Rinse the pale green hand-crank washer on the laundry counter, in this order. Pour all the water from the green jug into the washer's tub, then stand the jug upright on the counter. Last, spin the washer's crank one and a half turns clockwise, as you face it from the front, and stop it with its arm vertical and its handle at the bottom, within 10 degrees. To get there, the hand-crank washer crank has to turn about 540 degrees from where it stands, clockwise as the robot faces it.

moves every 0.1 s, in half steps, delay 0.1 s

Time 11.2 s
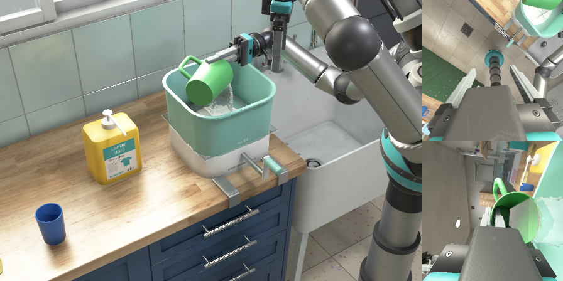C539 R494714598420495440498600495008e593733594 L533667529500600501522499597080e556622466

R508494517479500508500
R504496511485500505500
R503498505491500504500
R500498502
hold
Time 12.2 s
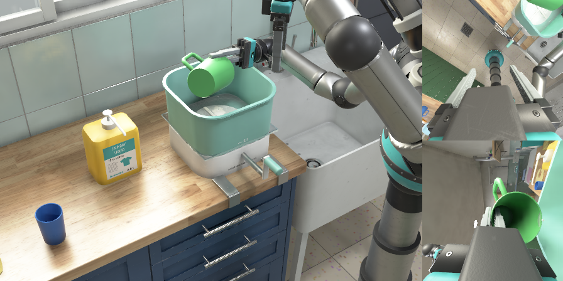C539 R495713602421481442492598480008e592734593 L533667529500600501522499597080e556622466

hold
hold
hold
hold
hold
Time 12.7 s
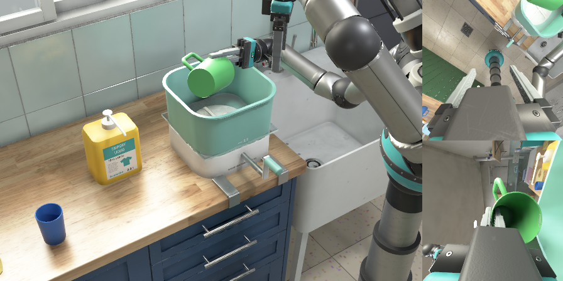C539 R495713602421481442492598480008e592734593 L533667529500600501522499597080e556622466

hold
hold
hold
hold
hold
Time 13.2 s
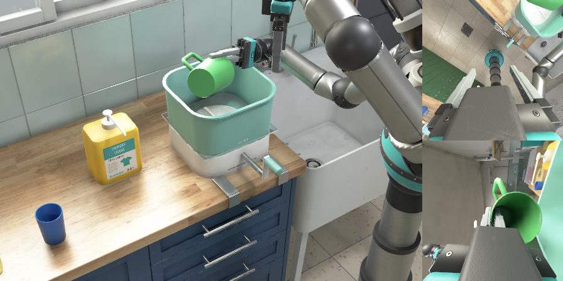C539 R495713602421481442492598480008e592734593 L533667529500600501522499597080e556622466

hold
hold
hold
hold
hold
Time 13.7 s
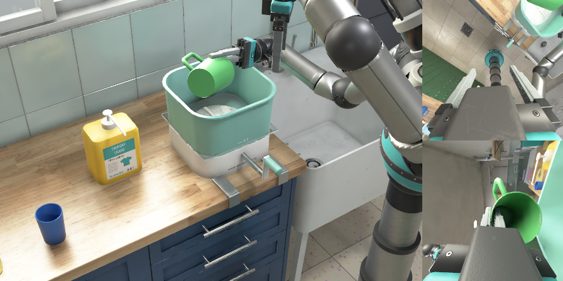C539 R495713602421481442492598480008e592734593 L533667529500600501522499597080e556622466

hold
hold
hold
hold
hold
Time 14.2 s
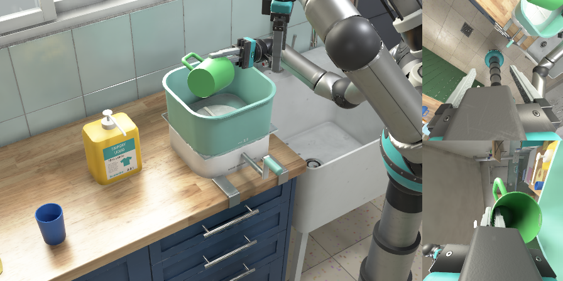C539 R495713602421481442492598480008e592734593 L533667529500600501522499597080e556622466

hold
hold
hold
hold
R499502496505498497500
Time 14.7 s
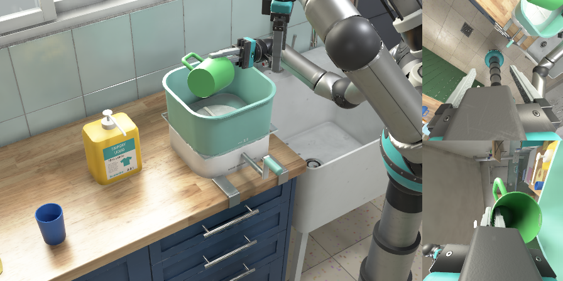C539 R495713602421481442492598480008e592734593 L533667529500600501522499597080e556622466

R496504489511498496500
R492504481521500492500
R489506476530502488500
R488504474534500485500
R488500472534500485500
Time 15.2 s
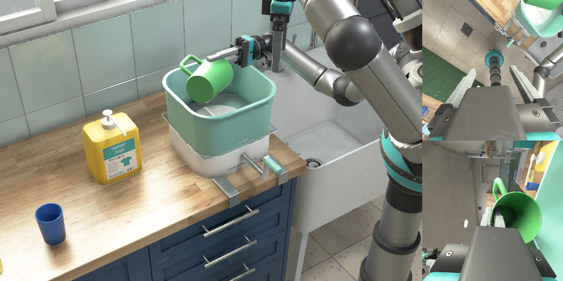C539 R493715597420499440499600498008e593732596 L533667529500600501522499597080e556622466

R488492474534500485500
R490488473536500484500
R491486475536500486500
R491484477534500487500
R492484479534500485500
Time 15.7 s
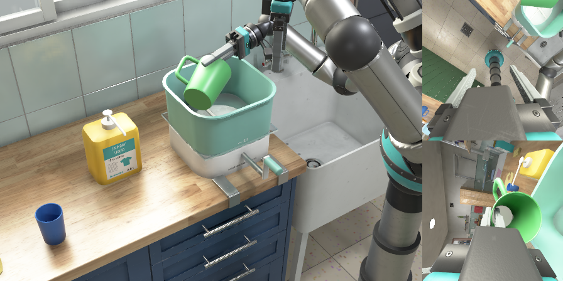C539 R490711590423531445514593534008e591726602 L533667529500600501522499597080e556622466

R492486481534500485500
R492488483534500485500
R492490483534500485500
R490492482534502487500
R488496480534500487500
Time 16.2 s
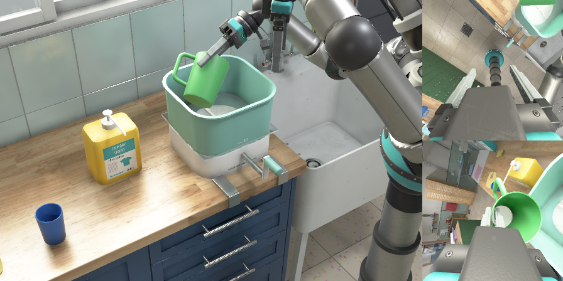C539 R488709585428555458525577559008e584715606 L533667529500600501522499597080e556622466

R485498475536500484500
R480500472536500484500
R473502467534500487500
R468506464534498487500
R467508458534496485500
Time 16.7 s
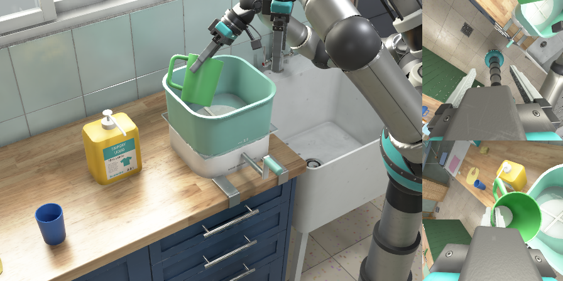C539 R482709577437575479533550580008e570705600 L533667529500600501522499597080e556622466

R464510456534494487500
R462510453534490487500
R460512453532488489500
R458512454532486489500
R458518454533484491500
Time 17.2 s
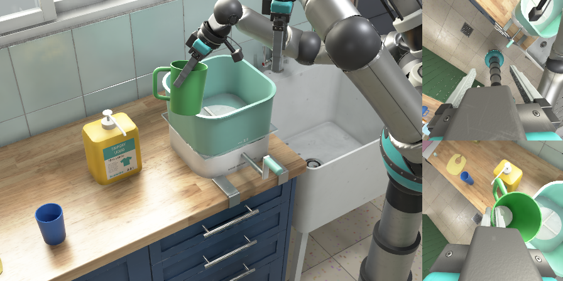C539 R472712565448585500530519594008e557694585 L533667529500600501522499597080e556622466

R460532457531482494500
R466554464527482494500
R479580476518482496500
R491600488508484498500
R499610496502486500500
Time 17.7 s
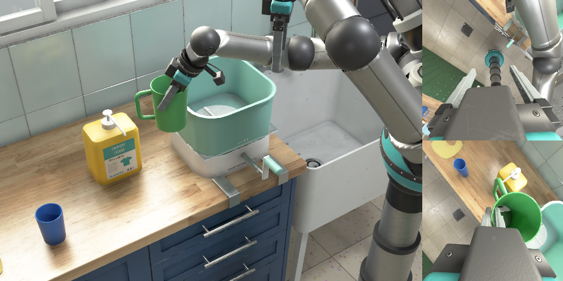C539 R464727555451587512514495599008e553696574 L533667528500600501522499597080e556622466

R502610500500490502500
R502608500500492502500
R502608500500494500500
R502608502500496500500e510536490
R501606504500496500500e509530486
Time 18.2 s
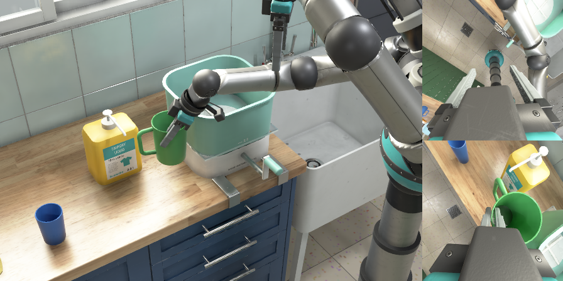C539 R464757555450586508506494600008e557709574 L533667529500600501522499597080e556622466

R500598510e506528480
R499592515e503522473
R499578513e498514470
R500560508
R498538502
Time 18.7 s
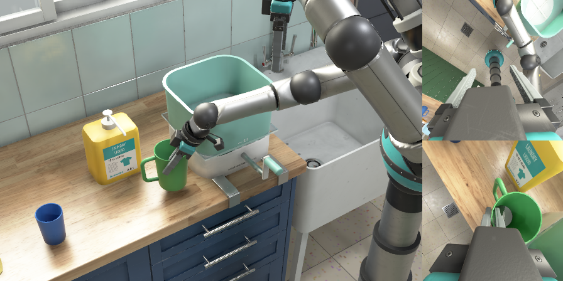C539 R464781557450586507505494600008e558714567 L533667529500600501522499597080e556622466

R500520500502500500523
R500508500
hold
hold
hold
